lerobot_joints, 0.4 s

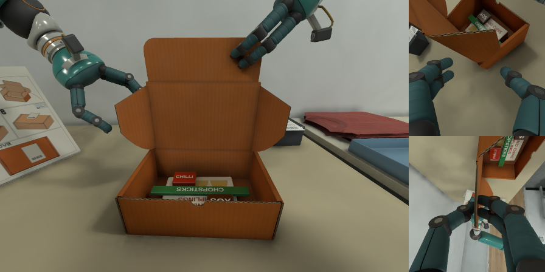R joints 82 59 -51 91 112 -64 -136, 539 -68 287, 11 70 -70, -99 3 -13, 0, tips 0 -7 145, 12 7 146, -12 6 146. L joints 93 63 -90 72 146 -67 -37, 542 174 179, -11 -67 -74, -69 58 -43, 76, tips 0 47 145, 12 -46 147, -12 -46 146. Torso joints 470. Base. Head 0 24. Camera 200 0 274, 91 0 -41, 0 -100 0
{"right_j1.pos": 82.0, "right_j2.pos": 59.0, "right_j3.pos": -51.4, "right_j4.pos": 91.5, "right_j5.pos": 112.2, "right_j6.pos": -64.4, "right_j7.pos": -135.8, "right_grip.pos": 0, "right_thumb_x.pos": 0.0, "right_thumb_y.pos": -7.2, "right_thumb_z.pos": 144.7, "right_index_x.pos": 11.5, "right_index_y.pos": 7.4, "right_index_z.pos": 146.3, "right_middle_x.pos": -11.5, "right_middle_y.pos": 6.4, "right_middle_z.pos": 145.6, "left_j1.pos": 92.9, "left_j2.pos": 63.0, "left_j3.pos": -89.8, "left_j4.pos": 71.9, "left_j5.pos": 145.9, "left_j6.pos": -67.0, "left_j7.pos": -36.7, "left_grip.pos": 60, "left_thumb_x.pos": 0.0, "left_thumb_y.pos": 47.3, "left_thumb_z.pos": 145.4, "left_index_x.pos": 11.5, "left_index_y.pos": -45.9, "left_index_z.pos": 146.9, "left_middle_x.pos": -11.5, "left_middle_y.pos": -46.2, "left_middle_z.pos": 146.4, "t1.pos": 469.6, "forward.pos": 0.0, "left.pos": 0.0, "turn_left.pos": 0.0, "pan.pos": 0.1, "tilt.pos": 24.0}

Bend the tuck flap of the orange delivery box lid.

{"right_j1.pos": 75.0, "right_j2.pos": 69.0, "right_j3.pos": -52.8, "right_j4.pos": 115.2, "right_j5.pos": 86.4, "right_j6.pos": -42.1, "right_j7.pos": -129.4, "right_grip.pos": 0, "right_thumb_x.pos": 0.0, "right_thumb_y.pos": 14.8, "right_thumb_z.pos": 131.4, "right_index_x.pos": 11.5, "right_index_y.pos": -10.4, "right_index_z.pos": 137.3, "right_middle_x.pos": -11.5, "right_middle_y.pos": -9.7, "right_middle_z.pos": 137.2, "left_j1.pos": 92.9, "left_j2.pos": 62.9, "left_j3.pos": -89.8, "left_j4.pos": 71.7, "left_j5.pos": 145.9, "left_j6.pos": -67.1, "left_j7.pos": -36.7, "left_grip.pos": 60, "left_thumb_x.pos": 0.0, "left_thumb_y.pos": 47.8, "left_thumb_z.pos": 145.7, "left_index_x.pos": 11.5, "left_index_y.pos": -46.2, "left_index_z.pos": 146.9, "left_middle_x.pos": -11.5, "left_middle_y.pos": -46.6, "left_middle_z.pos": 146.9, "t1.pos": 469.4, "forward.pos": 0.0, "left.pos": 0.0, "turn_left.pos": 0.0, "pan.pos": 0.1, "tilt.pos": 24.0}
